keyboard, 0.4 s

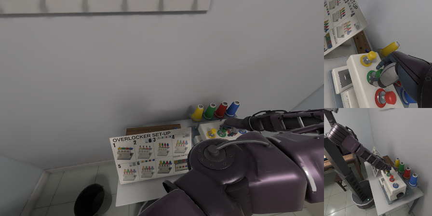R 336 502 306, 0 100 1, -68 0 73, 17, tips 14 19 105, 13 61 105, 6 36 63, -8 34 56, -18 33 50. Base. Head -45 46. Camera 751, 0 72 69, 100 0 0

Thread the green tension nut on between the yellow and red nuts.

> d29 f1 w20 thumb -1 0 0
